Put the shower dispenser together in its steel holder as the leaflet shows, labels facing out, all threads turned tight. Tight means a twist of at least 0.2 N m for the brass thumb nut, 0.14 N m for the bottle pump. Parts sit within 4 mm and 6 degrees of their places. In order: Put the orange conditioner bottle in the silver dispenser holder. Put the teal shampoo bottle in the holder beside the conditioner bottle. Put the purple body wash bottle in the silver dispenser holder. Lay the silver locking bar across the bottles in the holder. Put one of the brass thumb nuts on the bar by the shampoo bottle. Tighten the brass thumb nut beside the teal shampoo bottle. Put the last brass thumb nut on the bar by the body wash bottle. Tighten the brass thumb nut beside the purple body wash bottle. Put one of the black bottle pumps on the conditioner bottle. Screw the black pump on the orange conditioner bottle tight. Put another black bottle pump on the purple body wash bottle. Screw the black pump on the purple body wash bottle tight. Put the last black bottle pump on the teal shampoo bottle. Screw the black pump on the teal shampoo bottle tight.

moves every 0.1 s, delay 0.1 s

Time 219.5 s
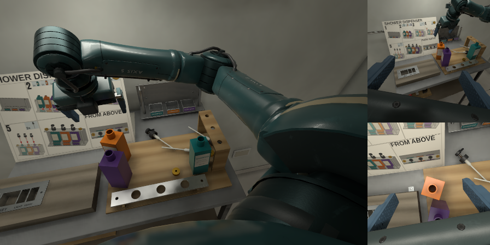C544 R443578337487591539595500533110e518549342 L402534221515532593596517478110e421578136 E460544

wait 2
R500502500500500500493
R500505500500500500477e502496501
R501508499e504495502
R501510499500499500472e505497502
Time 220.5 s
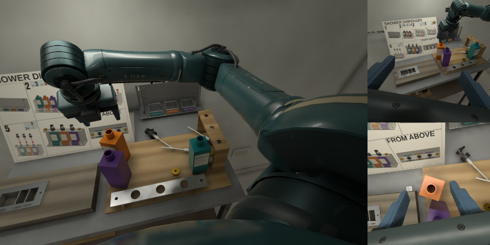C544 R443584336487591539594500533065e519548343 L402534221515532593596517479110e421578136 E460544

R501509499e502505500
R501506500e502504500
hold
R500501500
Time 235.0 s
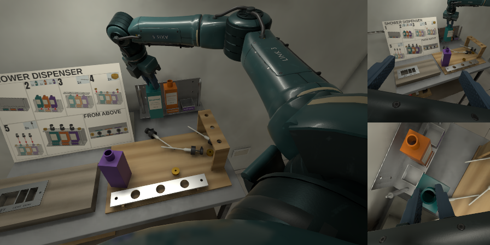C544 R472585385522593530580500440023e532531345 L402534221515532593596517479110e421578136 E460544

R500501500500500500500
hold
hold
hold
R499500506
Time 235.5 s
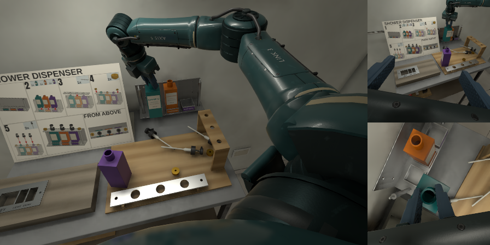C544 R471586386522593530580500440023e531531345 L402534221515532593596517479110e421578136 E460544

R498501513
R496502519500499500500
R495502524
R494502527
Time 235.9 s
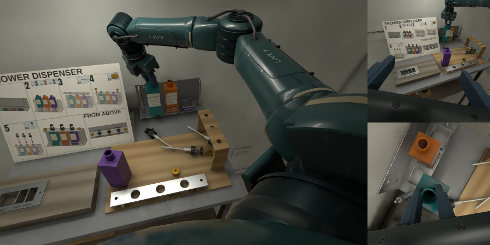C544 R470586391522593530581500441023e527532345 L402534221515532593596517479110e421578136 E460544

R494502527500499500500
R495504521
R497506513
R499507506
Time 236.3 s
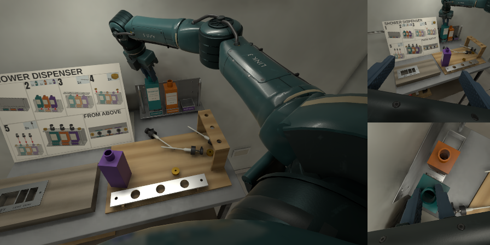C544 R468588402522593529581499441023e518534343 L402534221515532593596517479110e421578136 E460544

R500505502
R500503500
hold
hold
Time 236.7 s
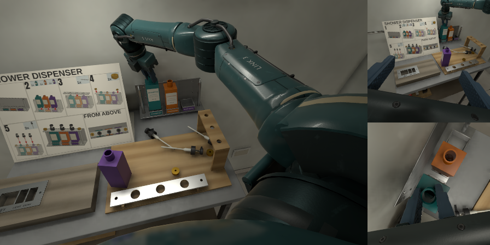C544 R468590403522593530581499442023e516535342 L402534221515532593596517479110e421578136 E460544

hold
R500501500
R500502500
R500503500
R500504500
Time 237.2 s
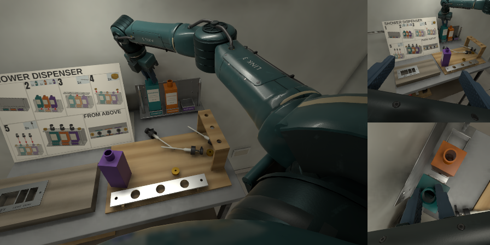C544 R468591403522593530581499442023e516535342 L402534221515532593596517479110e421578136 E460544

R500505500
R500505500
R500505500
R500505500
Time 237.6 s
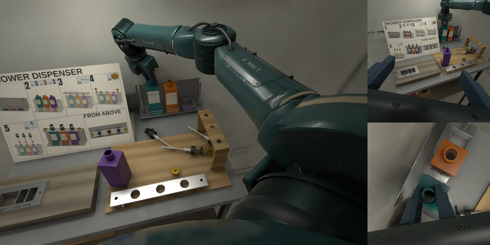C544 R468593403522593530581499442023e516536342 L402534221515532593596517479110e421578136 E460544

R500505500
R500506500
R499506500
R500505500
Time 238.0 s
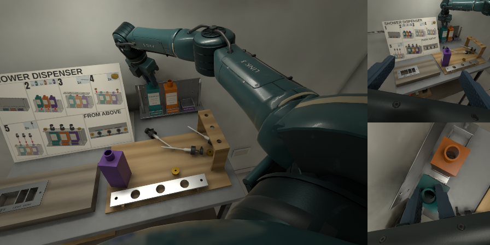C544 R468595403522593530581499442023e516538342 L402534221515532593596517479110e421578136 E460544

R500505500
R500505500
R500505500
R500500500
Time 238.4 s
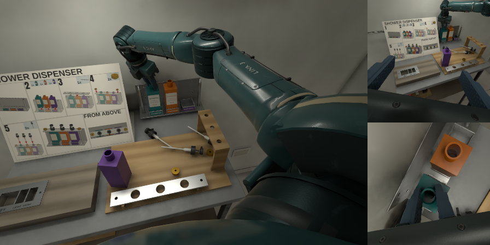C544 R468597403522593530581499442023e516539342 L402534221515532593596517479110e421578136 E460544

hold
hold
hold
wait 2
R500500500500500500517
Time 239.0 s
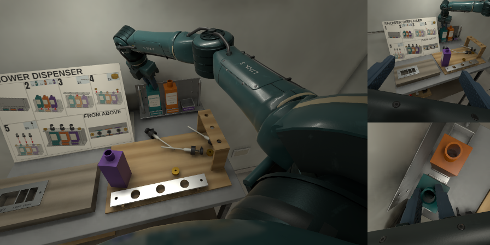C544 R468597403522593530581499442023e516539342 L402534221515532593596517479110e421578136 E460544

hold
hold
hold
hold
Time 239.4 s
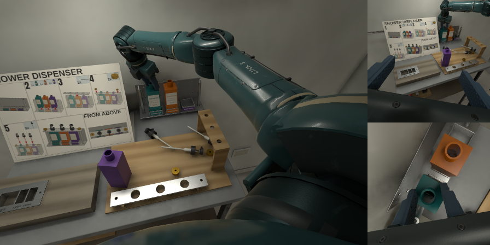C544 R468597403522593530581499442040e516539342 L402534221515532593596517479110e421578136 E460544

hold
R498493498
R496485493
R495479482
R496478471500500500503
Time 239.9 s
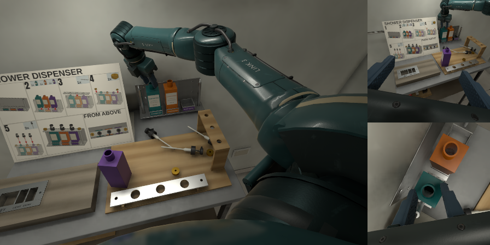C544 R467593401522593530581499442040e516537342 L402534221515532593596517479110e421578136 E460544

R497479461
R497482455500499499500
R496484451
R496486450500500500504
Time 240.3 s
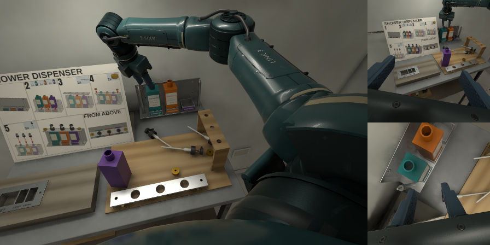C544 R465584384522592531582500443043e524531344 L402534221515532593596517479110e421578136 E460544

R495490450500500500500
R494492450
R492496449500499499500e494494498
R491498449e488485495
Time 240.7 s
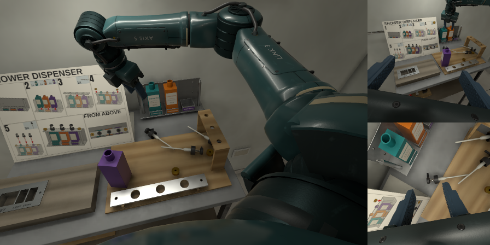C544 R463580362521592532582501443047e527528344 L402534221515532593596517479110e421578136 E460544

R490500449e485485494
R490500450499500499503e481484492
R490502453e479487491
R489504456e478492491
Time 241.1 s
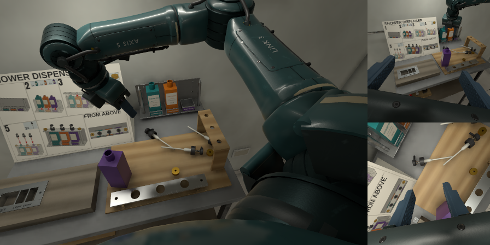C544 R459580340522592533583500444050e520522342 L402534221515532593596517479110e421578136 E460544

R486510455500499500500e472491487
R483515455e466494484
R484516463
R488513476
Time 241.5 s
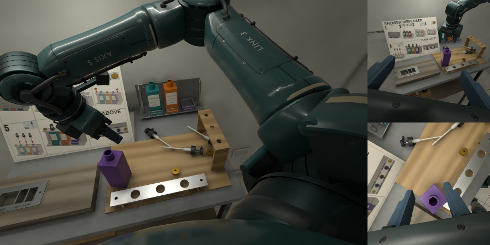C544 R452584321522592533583500445050e508518336 L402534221515532593596517479110e421578136 E460544

R494508489500500500500
hold
hold
hold
R499510501500499500497
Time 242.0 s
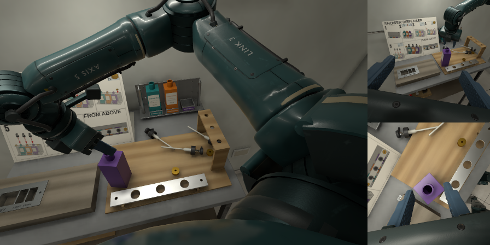C544 R450587317522592533583500445050e503520334 L402534221515532593596517479110e421578136 E460544

R498521501
R499523502499500500494
R500519503499500500491
R501515503
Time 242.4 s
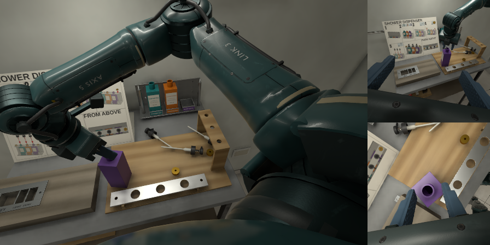C544 R450594317522592533584500445043e502524334 L402534221515532593596517479110e421578136 E460544

R502512503
R502508502
hold
hold
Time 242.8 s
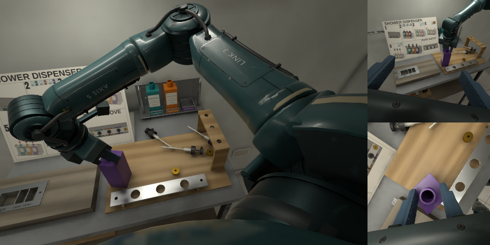C544 R450599318522592533584500445038e502527335 L402534221515532593596517479110e421578136 E460544

R500499500500500500462
hold
hold
hold
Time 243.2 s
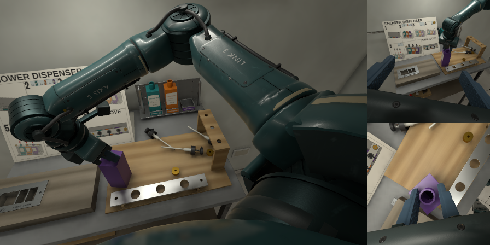C544 R450599318522592533584500445026e502527335 L402534221515532593596517479110e421578136 E460544

hold
hold
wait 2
R500492500
R501483502500498500500
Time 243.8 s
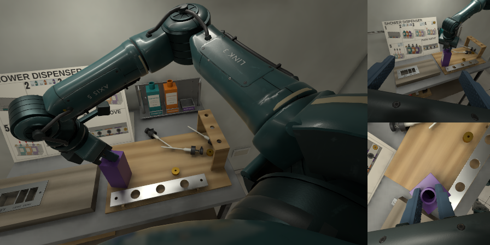C544 R450599318522592533584500445023e502527335 L402534221515532593596517479110e421578136 E460544

R508481512500492500500
R517483524500484500500
R525489535500477500500
R529494541500472500500
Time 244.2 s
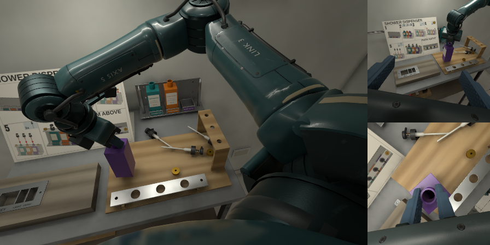C544 R455591326516592536592500461023e509522338 L402534221515532593596517479110e421578136 E460544

R531497543500471500500e561496514
R531496543500470500500e565498509
R530496543501470500500e566502504
R530496542501470501500e567508499
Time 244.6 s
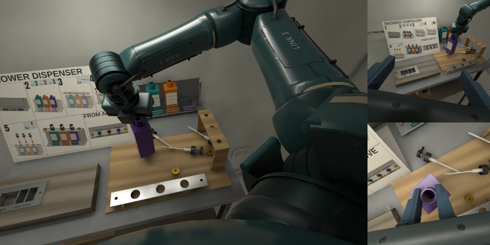C544 R468590345499592539600500504023e535521344 L402534221515532593596517479110e421578136 E460544

R531496542500470501500e566511493
R531497542500470500500e561514489
R530496542501469500500e554513485
R531496542501469500500
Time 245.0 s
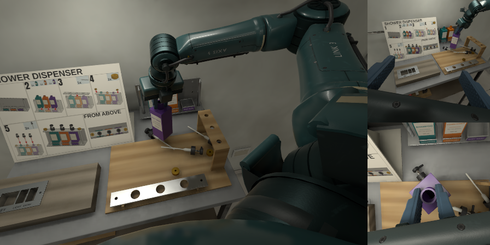C544 R482589363482592534588500547023e563526342 L402534221515532594596517479110e421578136 E460544

R531496541501470500500
R531496542501470500500
R531496541501469500500
R531496539501470500500
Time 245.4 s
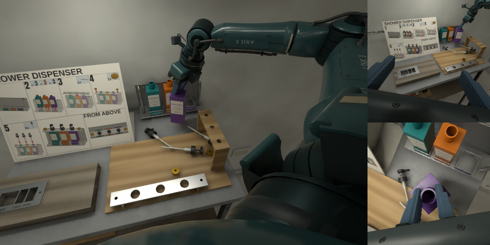C544 R496587382468592523559500581023e579531336 L402534221515532593596517479110e421577136 E460544

R525497532501476500500
R518497523501482500500
R509499512501490500500
hold
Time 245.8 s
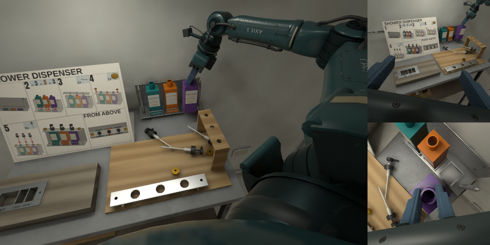C544 R505585394462592512530500595023e581533335 L402534221515532593596517479110e421577135 E460544

R500500500
hold
hold
R499500505
R498501512
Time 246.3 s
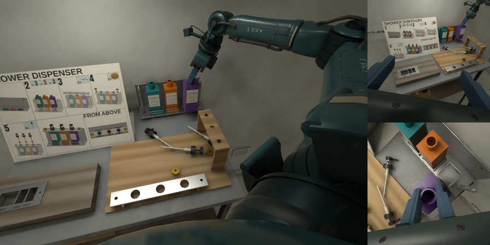C544 R505586395462592512529500596023e581533335 L402534221515532593596517479110e421577136 E460544

R497502520500499500500
R496502525e479493510
R496502527e476494511
R496502526501500500500e477498510
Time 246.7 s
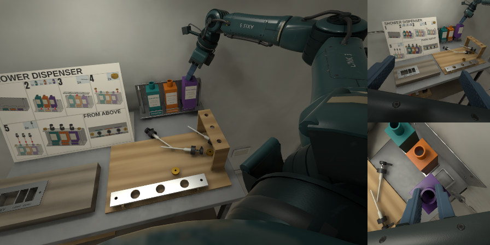C544 R504586404462592511528500596023e574531339 L402533221515532593596517479110e421577135 E460544

R497505520e481502508
R498507513
R500507506
R500505502
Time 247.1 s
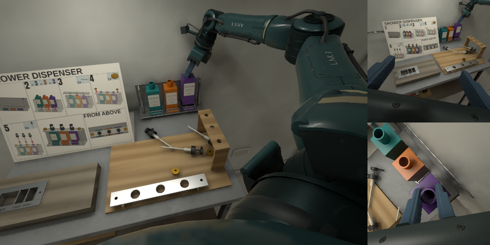C544 R503589411462592511528500596023e566532342 L402534221515532593596517479110e421577136 E460544

hold
hold
hold
R500501500
R500502500
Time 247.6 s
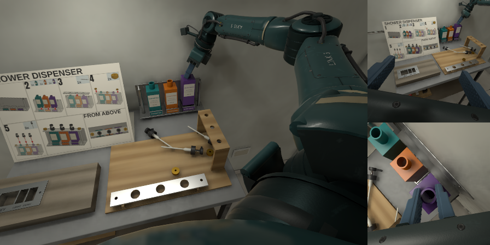C544 R503590411462592512528499596023e565532342 L402534221515532593596517479110e421577136 E460544

R500503500
R500504500
R500505500
R500505500
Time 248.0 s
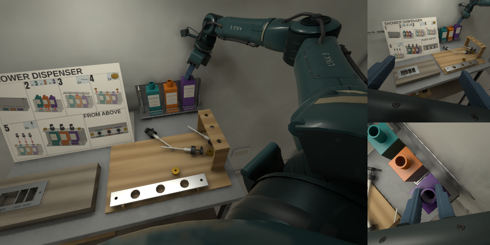C544 R503591411462592512528499596023e565533342 L402534221515532593596517479110e421577136 E460544

R500505500
R500505500
R500506500
R500506500
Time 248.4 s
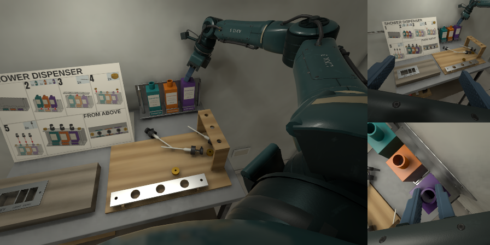C544 R503594411462592512528499596023e565533343 L402534221515532593596517479110e421577136 E460544

R500505500
R500505500
R500505500
R500505500
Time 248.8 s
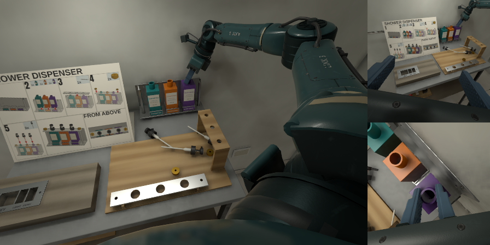C544 R503596411462592512528499596023e565534343 L402534221515532593596517479110e421577136 E460544

R500505500
R500504500
R500500500
hold
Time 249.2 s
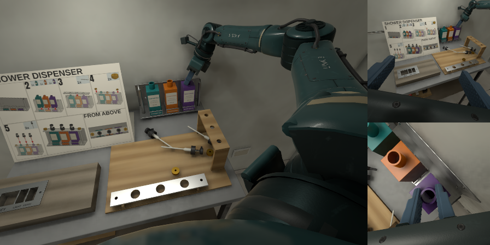C544 R503597412462592512528499596023e565535343 L402534221515532594596517479110e421578136 E460544

hold
hold
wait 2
R500500500500500500517
hold
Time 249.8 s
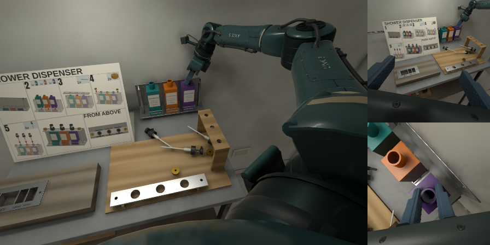C544 R503597411462592512528499596023e565535343 L402534221515532593596517479110e421577136 E460544

hold
hold
hold
hold
R503492498
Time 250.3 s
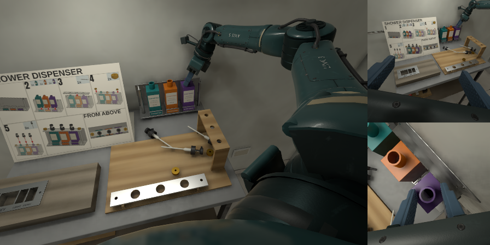C544 R503597411462592512528499596040e565535343 L402534221515532593596517479110e421577136 E460544

R506483496
R505470490500499499500
R500461482500498498503
R496456475500497498500
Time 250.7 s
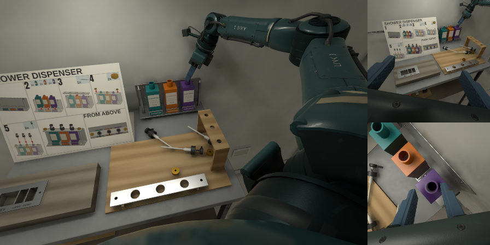C544 R504588408463592512527499596041e568532341 L402534221515532593596517479110e421577135 E460544

R492457470500497498500
R490463466500497497500
R488470462500496496503
R486480457500494495500
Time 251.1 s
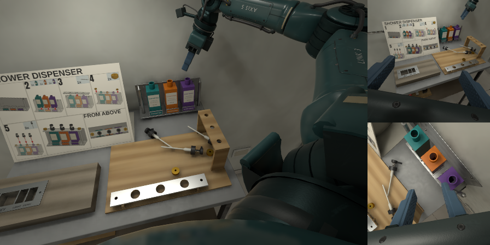C544 R501570395466593511523497597046e574528338 L402534221515532593596517479110e421577136 E460544

R486489452500493494503e505493496
R485495449501493494500e504492496
R484499447501493494503
R484501446501493493500
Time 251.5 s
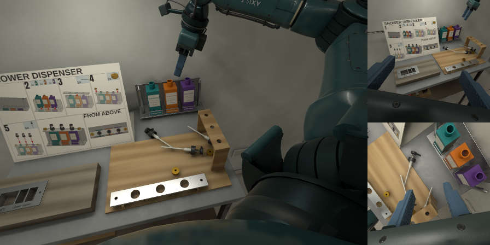C544 R495566374473596510513493599052e577524336 L402533221515532593596517479110e421577136 E460544

R483501446501492493503
R483501446501492494500
R484501446500493494500
R484501447500493494500e478483505
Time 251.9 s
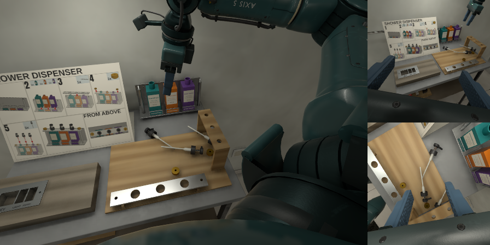C544 R488566350481598510501490600055e574521337 L402533221515532593596517479110e421577136 E460544

R484503448501493494505e473478504
R485508452501493494500e470482505
R487515457501493494500
R489525465500494495500
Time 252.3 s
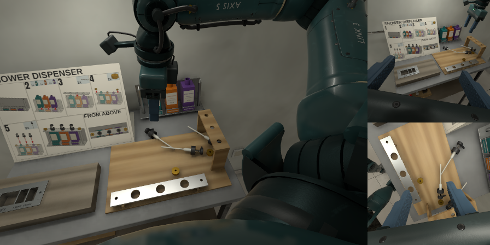C544 R481568329489599511490488599060e563514339 L402534221515532593596517479110e421578136 E460544

R492535471500496497500
R494544478501497498500
R495550482501497498500e472511507
R495553484500497498500e470515507
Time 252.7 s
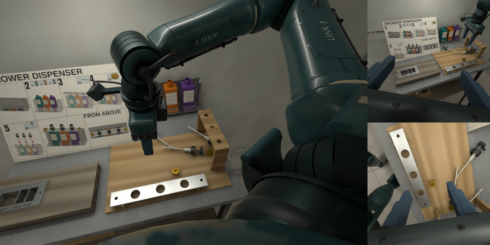C544 R478585317494599512483487598060e549514342 L402534221515532593596517479110e421578136 E460544

R495553485501498498500e468519507
R495553485501498498500e465523505
R495551485501497499500e468526504
R496541488501497499500e474523502
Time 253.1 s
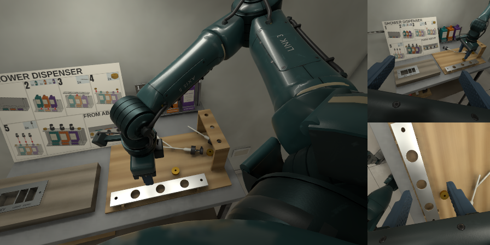C544 R476608310497599513479487597060e535522344 L402534221515532593596517479110e421577136 E460544

R498529491e480517499
R499515495
hold
R500500500
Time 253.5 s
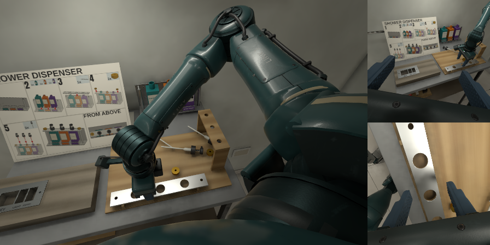C544 R475619307497599514477486596060e526529344 L402533221515532593596517479110e421577136 E460544

hold
R499502500500500500496
R497510500
R495519500500499500496
R495520500
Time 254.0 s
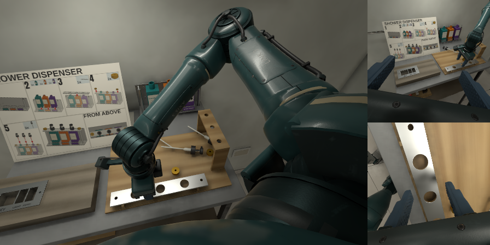C544 R474621307497599514477486596056e525531344 L402533221515532593596517479110e421577136 E460544

R497517500500500500497
R499513500
R500510500
R500506500
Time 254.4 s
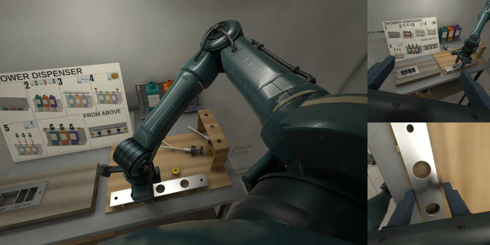C544 R473628307497599514476486596050e522536344 L402533221515532593596517479110e421577136 E460544

hold
hold
R500499500500500500460
R500500500500500500460
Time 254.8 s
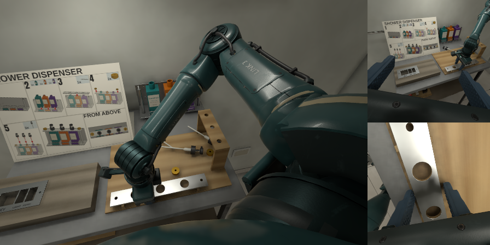C544 R473630307497599514476486596050e522537344 L402533221515532593596517479110e421577136 E460544

R500500500500500500460
R500500500500500500490
R500500500500500500490
R500500500500500500490
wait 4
R500492500
